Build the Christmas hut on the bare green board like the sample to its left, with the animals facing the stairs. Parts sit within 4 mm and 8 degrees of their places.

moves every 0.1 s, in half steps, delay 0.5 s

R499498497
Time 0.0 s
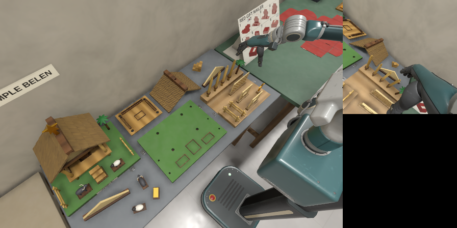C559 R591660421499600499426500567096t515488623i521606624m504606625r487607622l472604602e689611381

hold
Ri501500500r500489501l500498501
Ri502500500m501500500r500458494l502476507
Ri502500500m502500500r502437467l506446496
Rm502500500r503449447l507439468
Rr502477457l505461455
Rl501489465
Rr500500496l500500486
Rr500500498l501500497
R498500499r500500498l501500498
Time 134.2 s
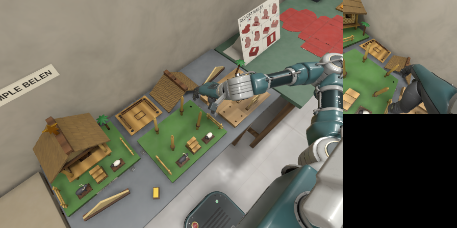C559 R534667363499600501432499574083t515498624i523596625m506595625r490540566l479539559e633620361

R566514588
R566514588
R567514589
R566512588500502500500
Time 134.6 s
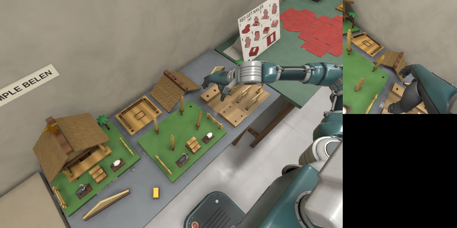C559 R547670382499600500432499574083t515497624i523596625m506596625r490540566l479539560e646619353

R566512588
R566512588501500498500
R566512588
R566512588
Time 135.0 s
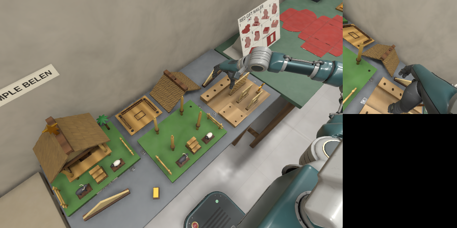C559 R561673401499600500432499574083t515497624i523596625m506596625r490540566l479539560e653618348

R566512588
R564512587
R563510584e458506533
R559512576e453506534
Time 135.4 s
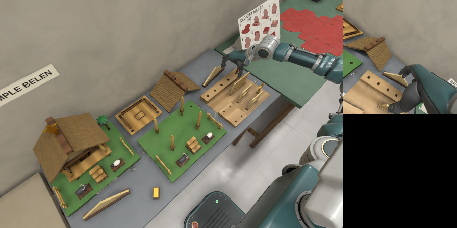C559 R574676421500600500433500574083t515497624i523596625m506596625r490540566l479539560e653618347

R547518560
R532528539
R517530518
R507524504
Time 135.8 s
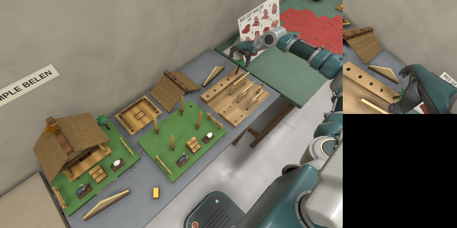C559 R588679440500600500433500574083t515497624i523596625m506596625r490540566l479539560e648620351

R501514498
hold
hold
hold
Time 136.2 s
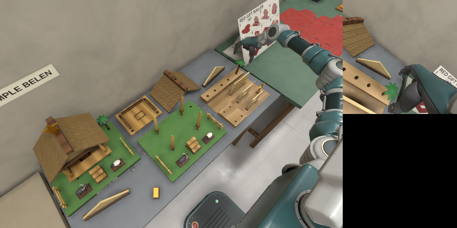C559 R596684452500600500433500574083t515497624i523596625m506596625r490540566l479539560e639622357

hold
hold
R499496494
hold
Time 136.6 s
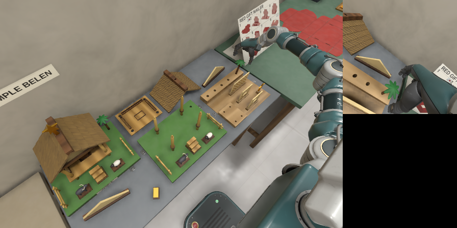C559 R597687453500600500433500574083t515497624i523596625m506596625r490540566l479539560e638624358

hold
hold
hold
R499508494t500506500i500494500m500495500
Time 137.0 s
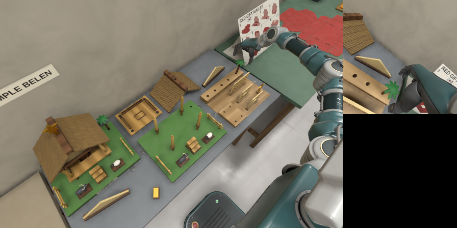C559 R597687453500600500433500574083t515497624i523596625m506596625r490540566l479539560e638624358

R499518494t500511500i500489500m500489500
R499528494t500512500i500488500m500488500
R498530496t500507500i500495500m500494500
R498524496498500499500t500505500i500498500r500500499l500500499
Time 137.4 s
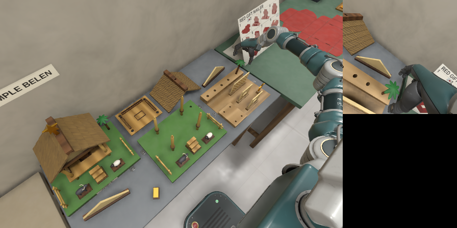C559 R597687453500600500433500574083t515497624i523596625m506596625r490540566l479539560e638624358

R500514496t500501500i500498500m500498500r499500500l500501500
R500504496500500500500i500499500m500499500r499500500
Rt500504500i500497500m500497500r500500499
Rt500502500r501500500l501500500
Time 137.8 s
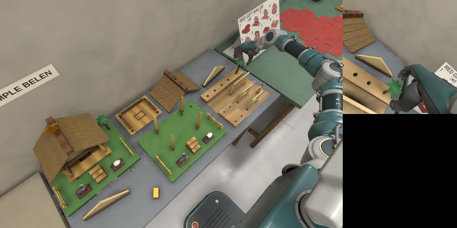C559 R597691452500600500433500574061t515508624i523584625m506585625r490540566l479539560e637625358

Rt500502500
R499498494t500506500i500497500m500497500r500500499l500500499
Rt500511499i500495500m500495499r500500497l500500497
Rt500512499
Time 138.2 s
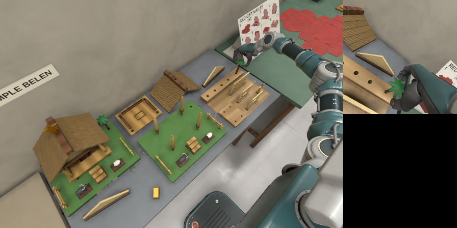C559 R597695453500600500433500574058t515510624i523583625m506583625r489540566l478540559e636626359

Rt501512499i500493500m500494499r500500497
Rr500500497l501501498
Rt501510499l501501498
Rt501509499i499494499m500495499r500500497l501501498
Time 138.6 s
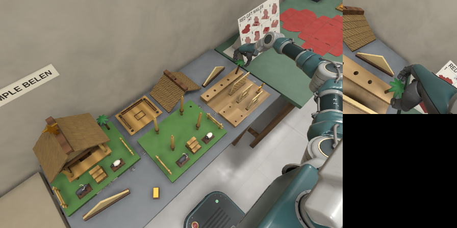C559 R596695452500600500433500574055t515512625i523582625m506581626r490540565l479540559e636626359

Rt500508499i499495499m500496499l500500498
Rt500508499i499496499r500501497l500500498
Rt500508500m500497500l501499500
Rl501499500
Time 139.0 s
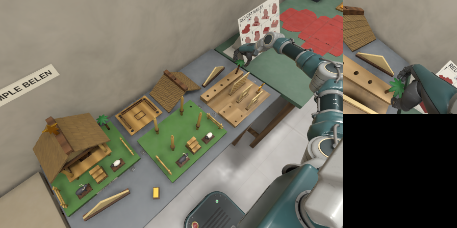C559 R596695452500600500433500574053t515513624i524581626m506581625r490540561l479540556e636626359

hold
Ri500496500l501499500
hold
Rl501499501
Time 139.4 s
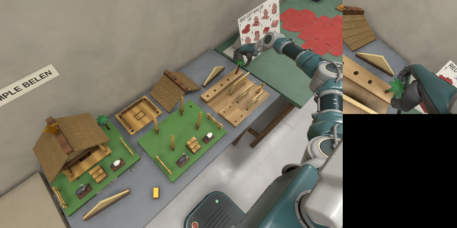C559 R597695452500600500433500574054t515512624i523581625m506580625r491541558l479540553e636626359

hold
hold
hold
hold
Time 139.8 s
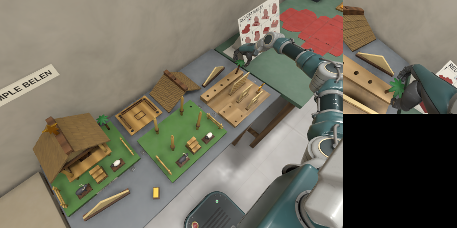C559 R597695452500600500433500574054t515512625i524581625m506581626r491541558l480539553e636626359

hold
R499484497
R499468497
R500452496
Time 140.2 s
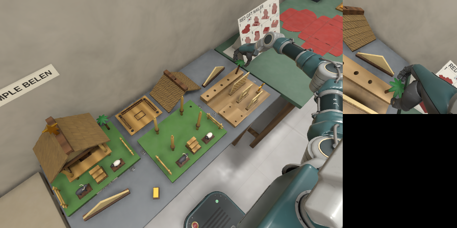C559 R597695452500600500433500574054t515512625i524581625m506581626r491541558l480539554e636626359

R499446494
R492442490
R480448483
R462464467
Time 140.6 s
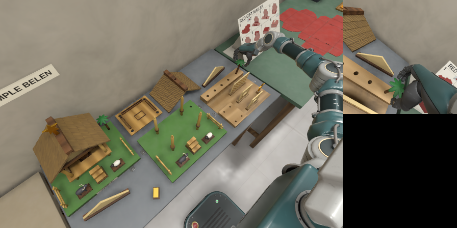C559 R596693453500600500433500574054t515512625i524581625m506581626r491541558l480539554e636626359

R442484450
R426496437
R416500434e513488494
R412502429
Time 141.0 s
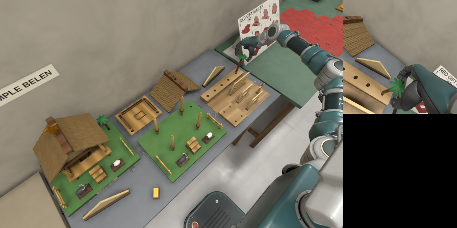C559 R595682452500600500433500574054t515512625i524581625m506581626r491541558l480539554e638623358

R411502428
R411504428
R412502429
R412502429
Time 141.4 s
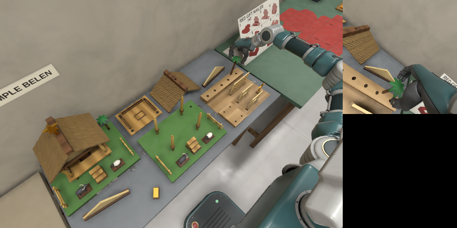C559 R583679442500600500433500574054t515512625i524581625m506581626r491541558l480539554e643621355

R412502429
R411502431
R411502431
R412502429e454502525
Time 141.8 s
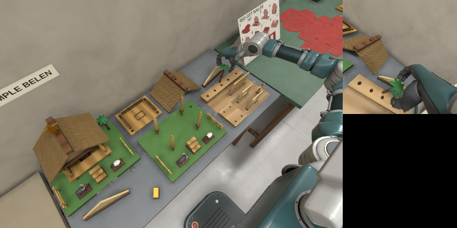C559 R565680427500600500433500574054t515512625i524581625m506581626r491541558l480539554e644620355

R412502429
R418500435
R430506442
R449518457
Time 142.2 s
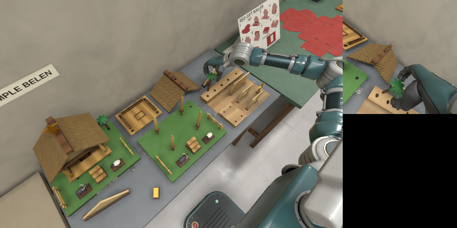C559 R547681413500600500433500574054t515512625i524581625m506581626r491541558l480539554e639621358

R467530470
R485532486
R496526495
R499516497
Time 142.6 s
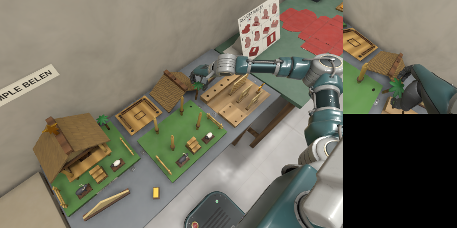C559 R530681399500600500433500574054t515512625i524581625m506581626r491541558l480539554e629622362

hold
R499498497
hold
hold
